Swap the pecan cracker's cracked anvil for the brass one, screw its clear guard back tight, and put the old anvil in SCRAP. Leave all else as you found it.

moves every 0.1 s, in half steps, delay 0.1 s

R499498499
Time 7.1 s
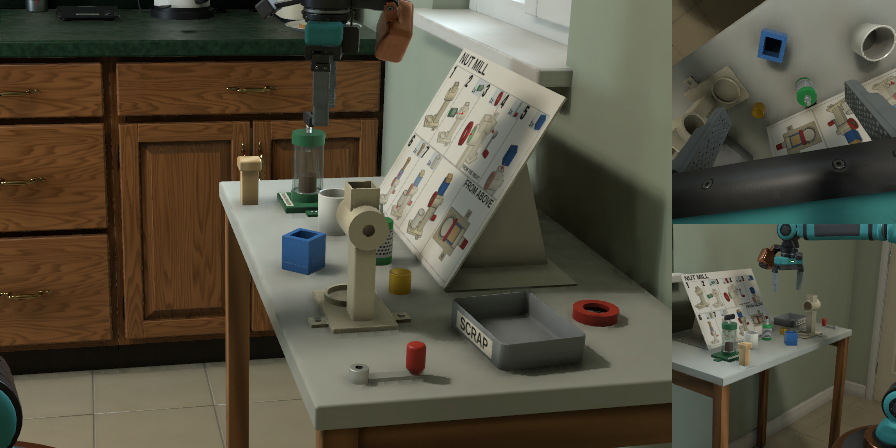C518 R495579630500600500507500600110

R496498513500504500500
R494496534500508500500
R492500571500526500500
R487502606500548500492
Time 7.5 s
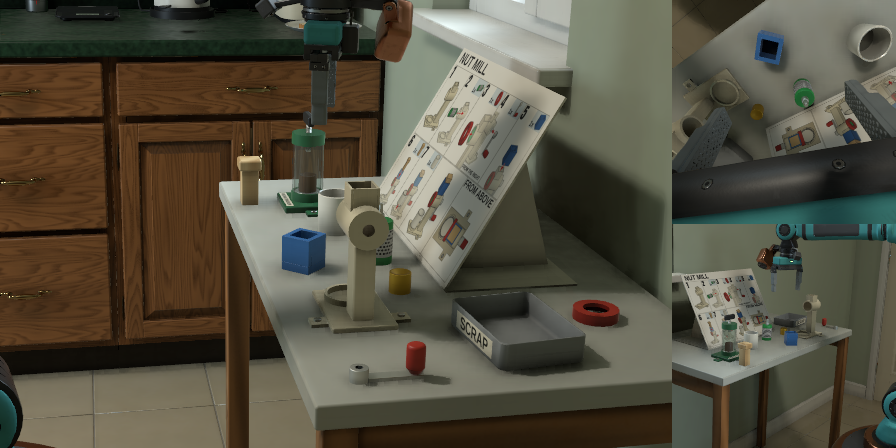C518 R495579633500600500510500600110

R485508637500574500500
R482510654500592500491
R480512664501602499500
R480510667501606499492
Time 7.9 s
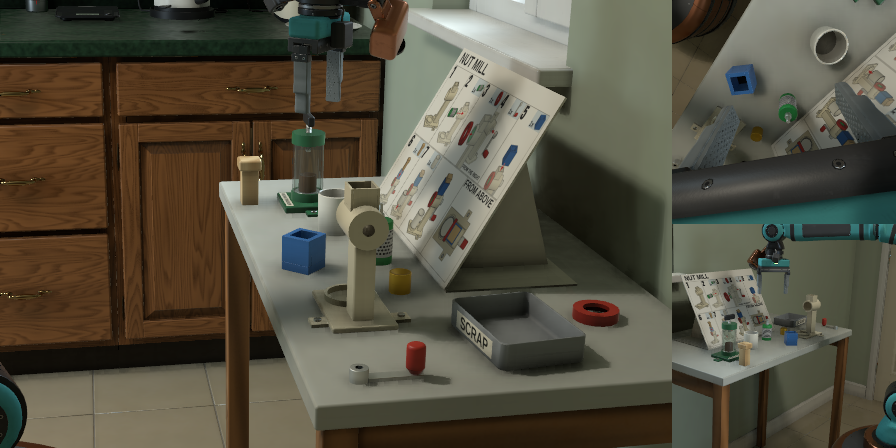C518 R492581658500600499555500584093

R479512668503610500500
R480510670503612500500
R480512664501608501500
R482512657501600501500
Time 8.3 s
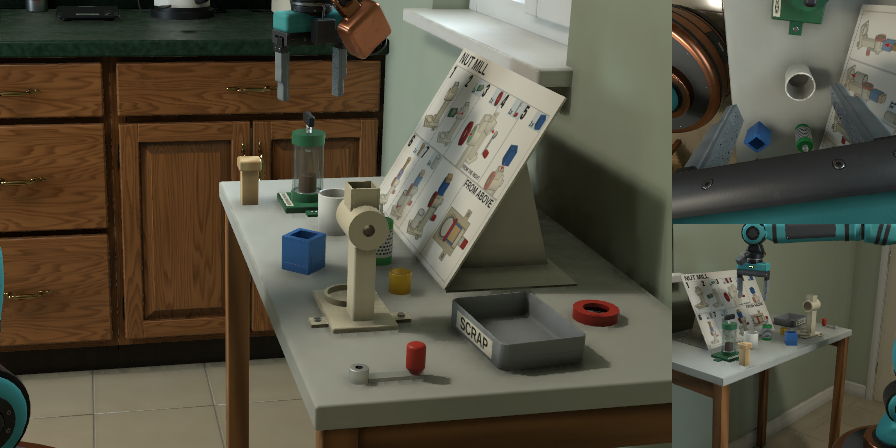C518 R490583682501600500590500544085

R483518630501582501500
R487524598503558500500
R492522559503534500500
hold
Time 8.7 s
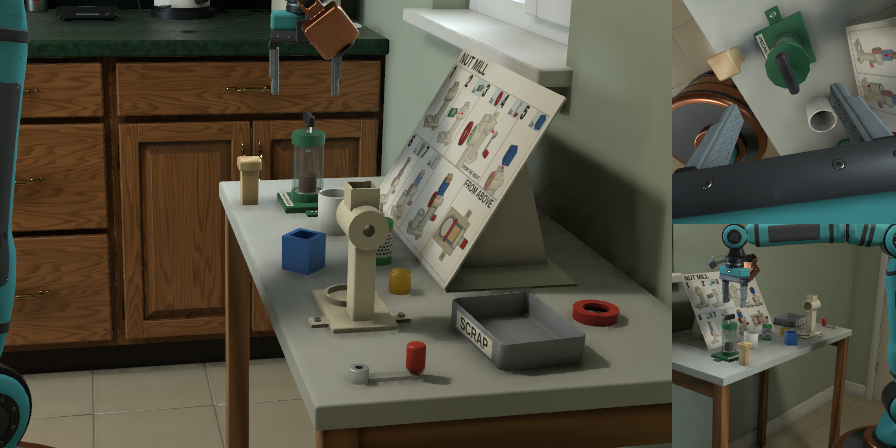C518 R487586702500600500600500501085

R497504508
R497500500500500500500
hold
R499498499
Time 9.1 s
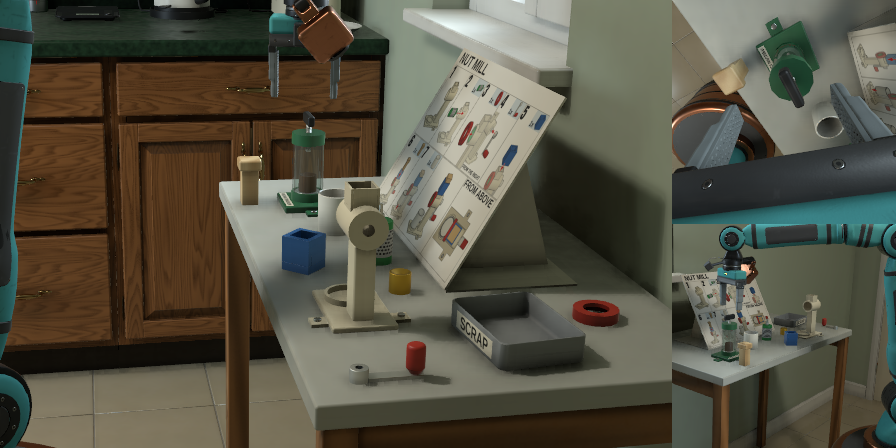C518 R487587705500600500600500497085

R499502499500500500494
R503516497
R504538496500502500485
R507568496500504500500
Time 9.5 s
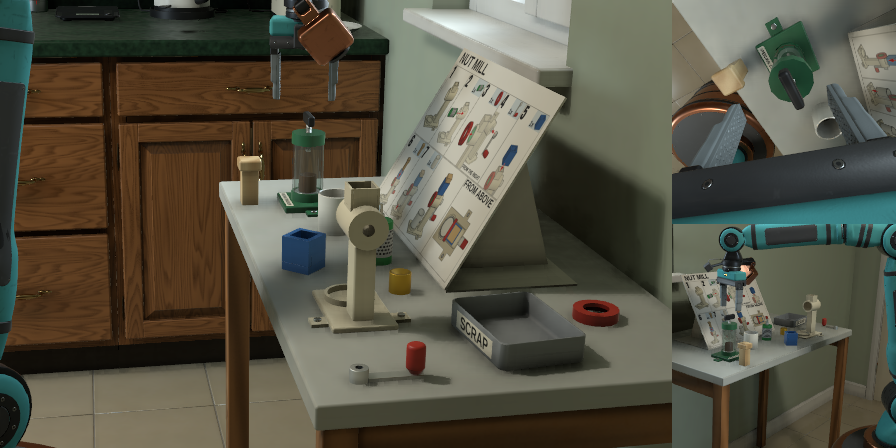C518 R487589705500600500600500497070

R510588496
R506596497500504500500
R503588497
R499570499
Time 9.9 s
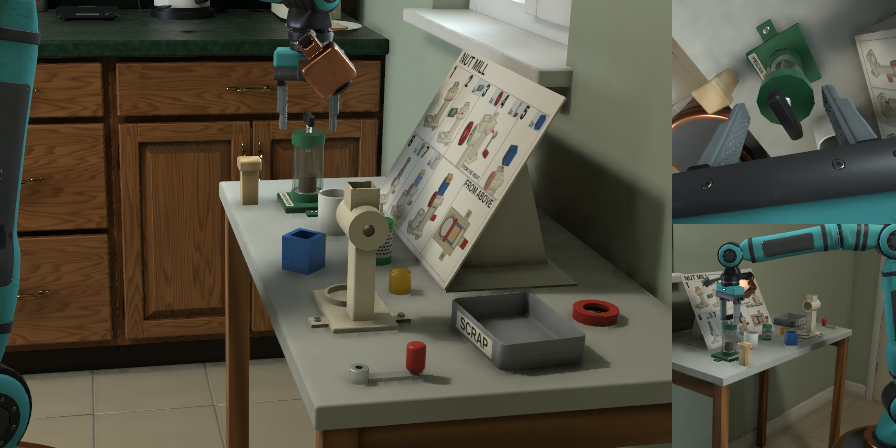C518 R489605705500600500600500494070

R497552497
R499530499
R499514499500500500476
R499502499
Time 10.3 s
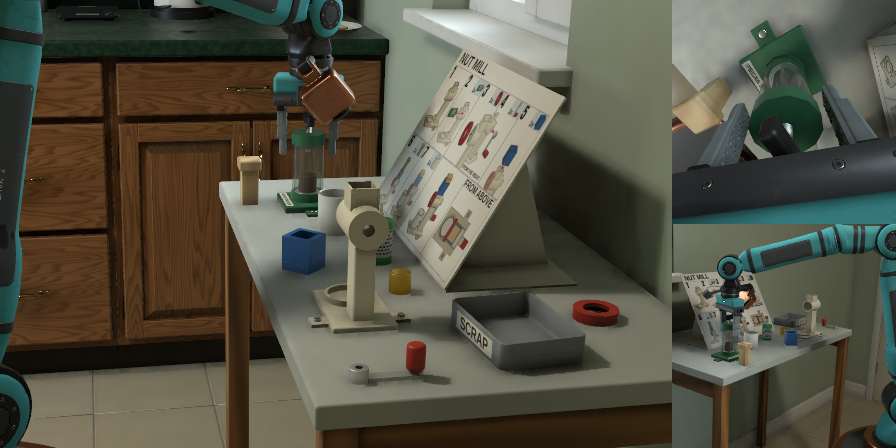C518 R489612704500600500600500494070

hold
hold
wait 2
R496496499500476500490
R496496499500450500500
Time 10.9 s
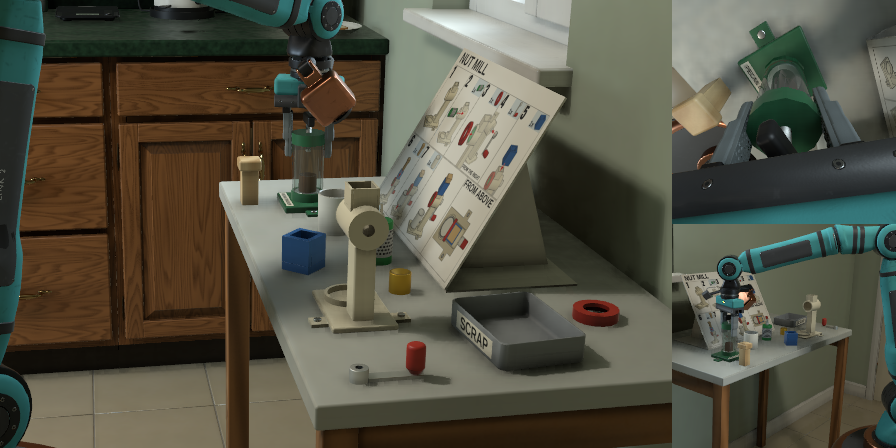C518 R489612705500600500600500496054

R496496499500410500500
R496496499500382500500
R496496499500362500500
R496496499500356500500
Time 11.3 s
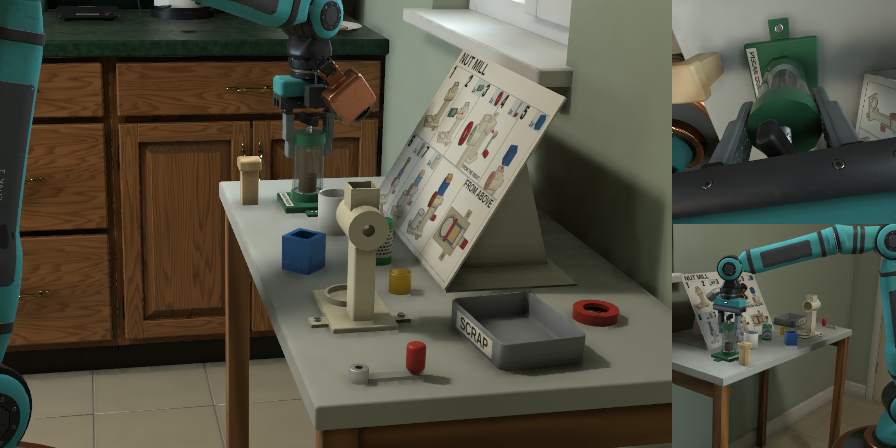C518 R489612704500600500591500541054

R497496497500354500500
R499496499500354500500
R499496499500354500500
R497496500500354500500
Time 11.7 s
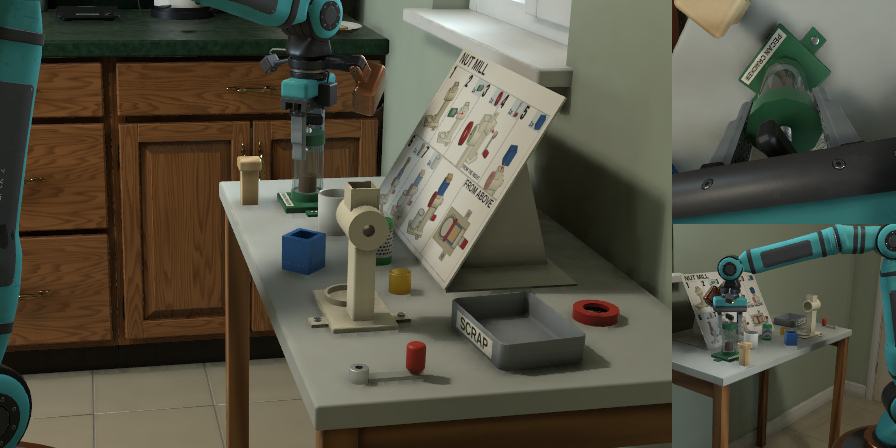C518 R489612704500600500532500595054

R497496500500354500500
R497496500500354500500
R497496500500354500500
R499496501500354500500
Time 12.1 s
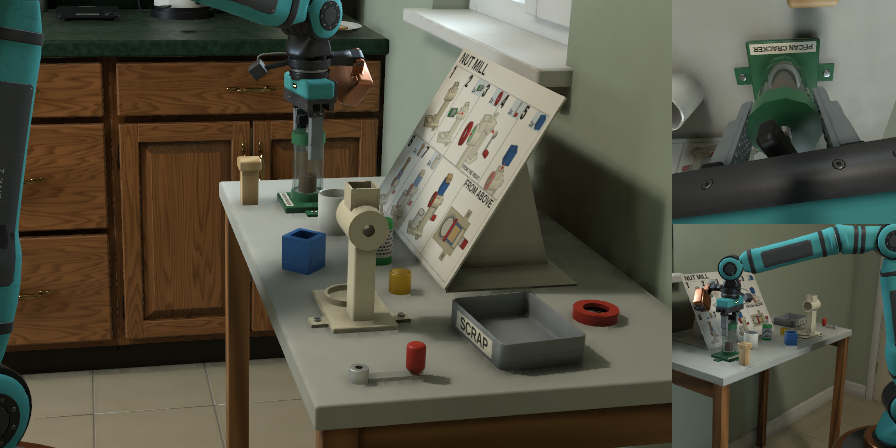C518 R489612704500600500453500588054

R499496501500354500500
R499496501500356500500
R497496503500356500500
R497496503500356500500
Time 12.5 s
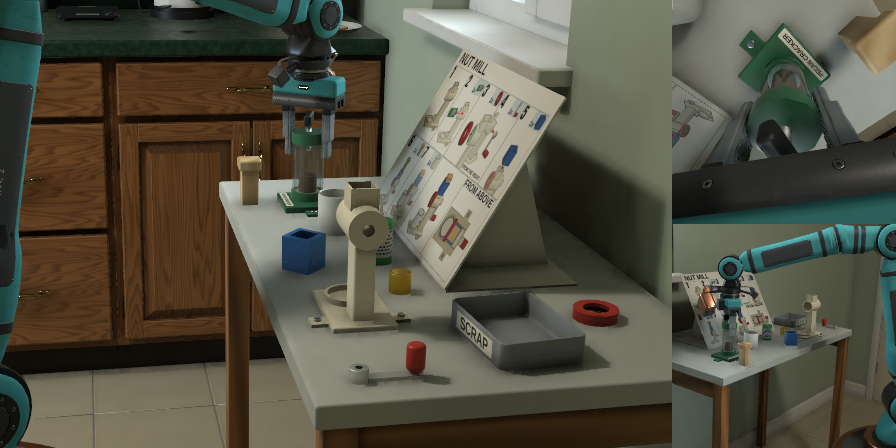C518 R489612704500600500401500516054

R496496501500354500500
R496496501500354500500
R496496501500354500500
R496496501500354500500
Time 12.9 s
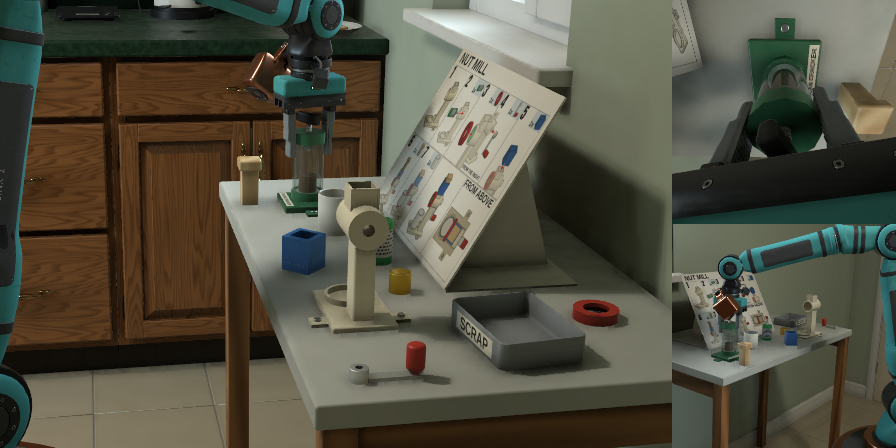C518 R489612704500600500415500448054

R496496501500354500500
R496496501500354500500
R496496501500354500500
R494496500500356500500
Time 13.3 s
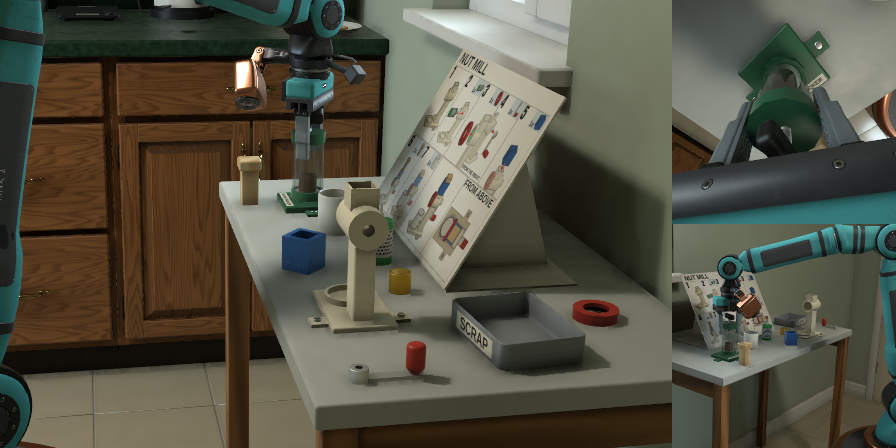C518 R489611704500600500490500400054

R494496500500358500500
R494496500500392500500
R494496500500436500500
hold
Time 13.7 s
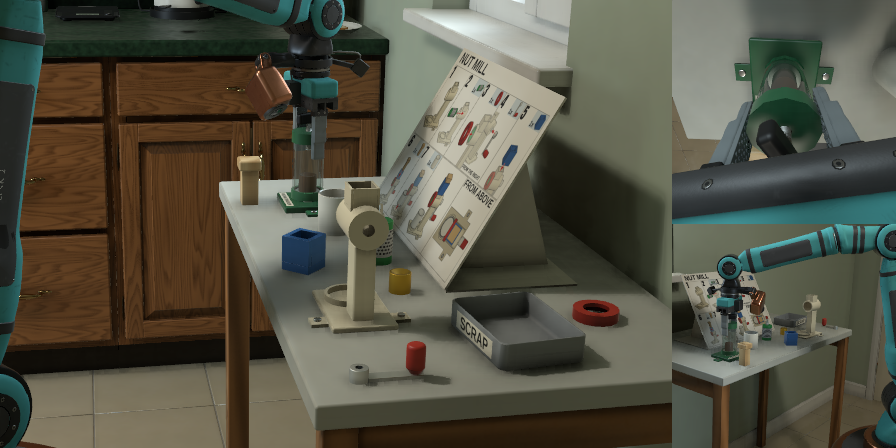C518 R489611704500600500553500415054

hold
hold
hold
R497496500500500500510
R499498499500500500509
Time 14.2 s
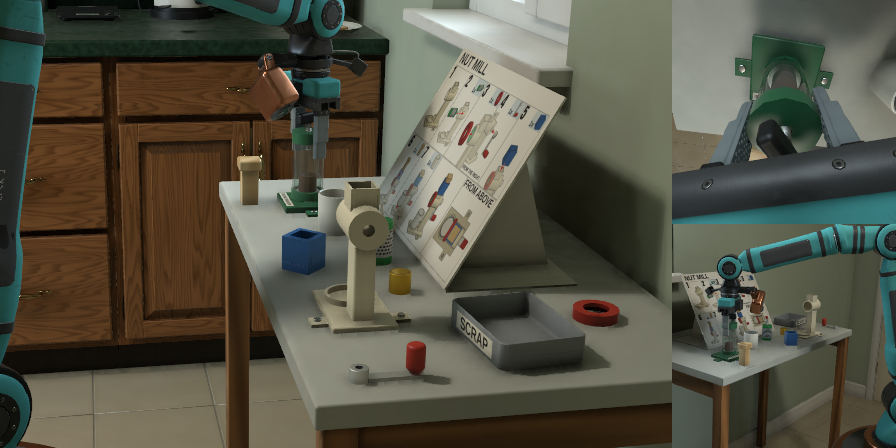C518 R489611704500600500556500417054

hold
R500498497500508500500
R499496499501546499500
R496496499501588499500
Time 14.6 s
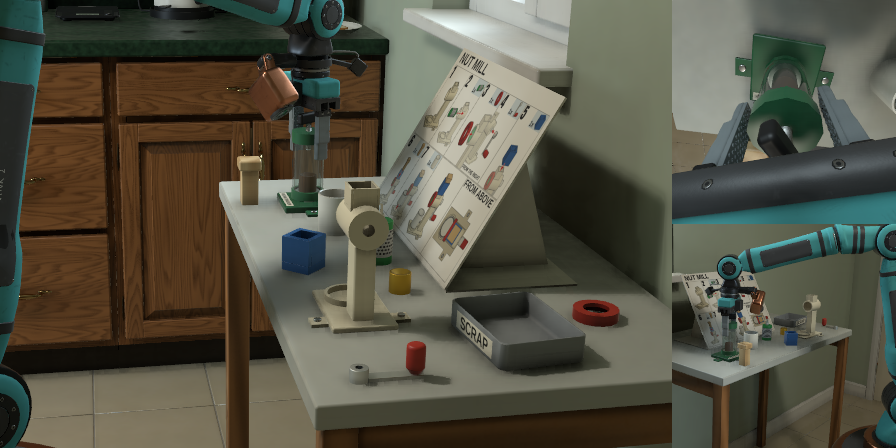C518 R489611704500600500554500416063

R494496500500622500500
R496498499500638500500
R499498499500642500500
R499498499500644500500
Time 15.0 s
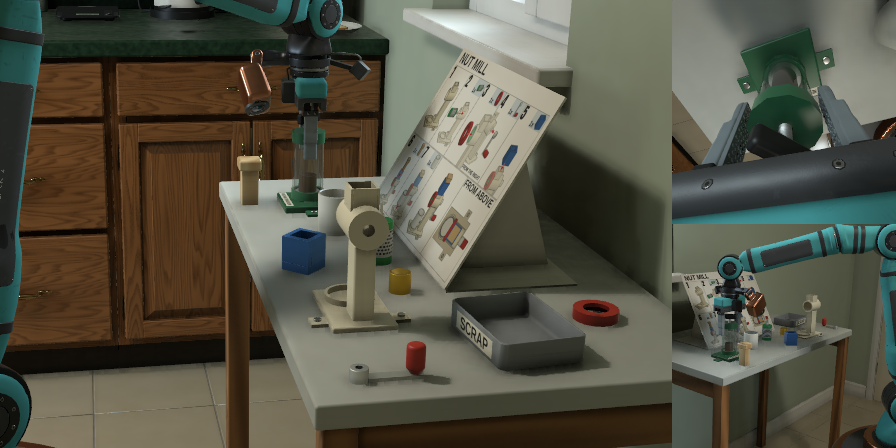C518 R489611705500600500492500400063

R499496499500644500500
R499496499500642500500
R499496499501642499500
R497496497501642499500
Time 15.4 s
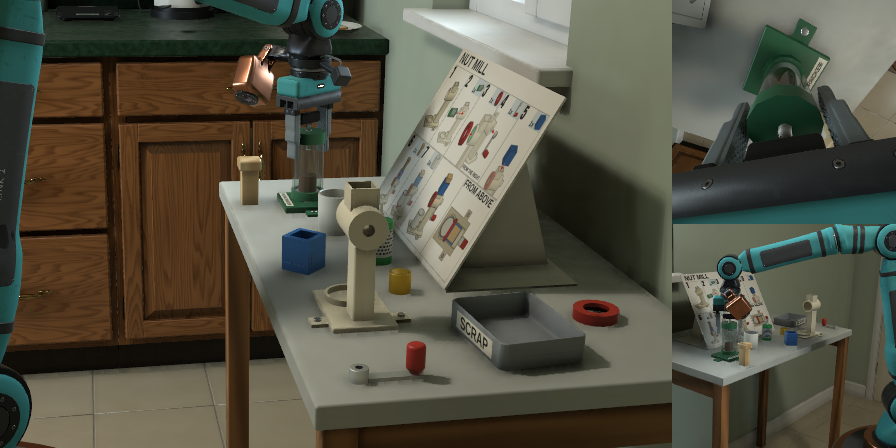C518 R489611705500600499422499437063

R497496497501644499500
R497498497501644499500
R499498499501644499500
R499498499501642499500
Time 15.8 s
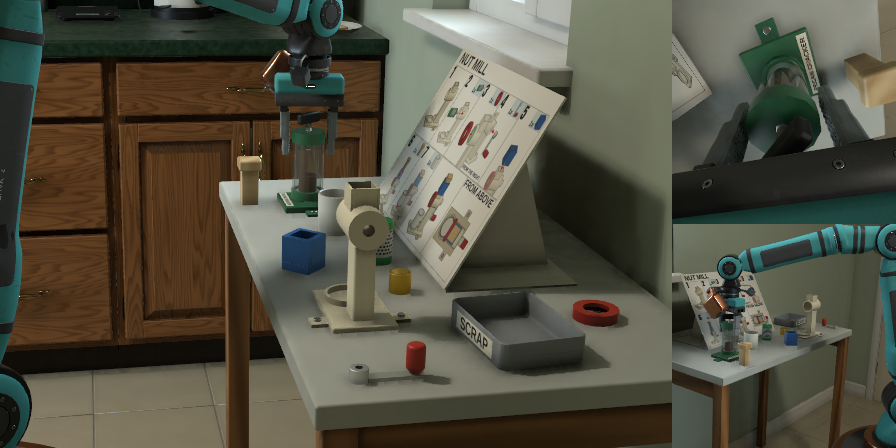C518 R489611704500600500401500512063

R497496500500642500500
R497496500500642500500
R499496499500642500500
R499498499501642499500
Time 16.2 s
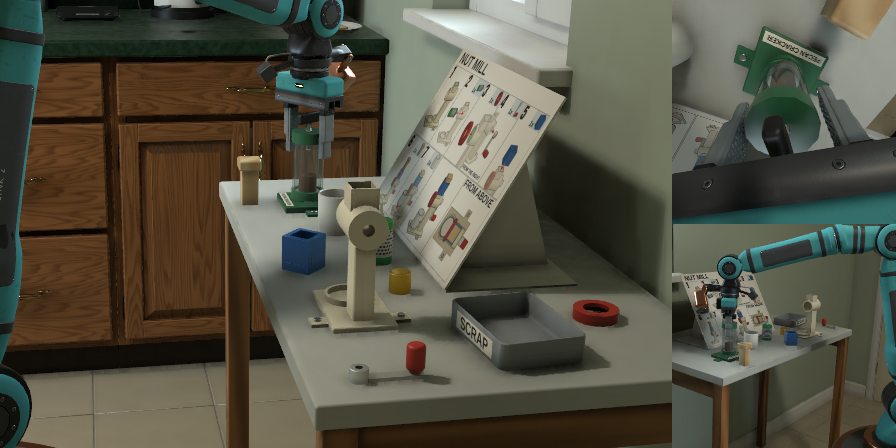C518 R489611705500600500440500580063

R497496497501644499500
R497498497500644500500
R499496499500644500500
R499498499500642500500
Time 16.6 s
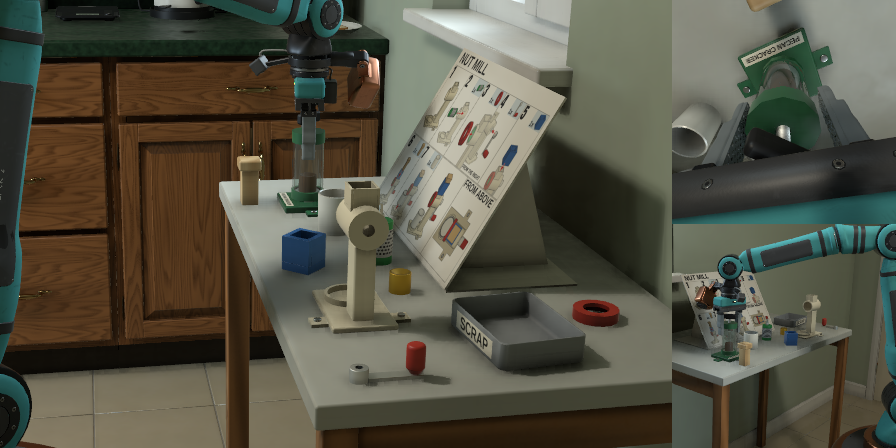C518 R489611704500600501506499600063

R499498499499642499500
R497498500499642499500
R497498500500642500500
R497496500500644500500
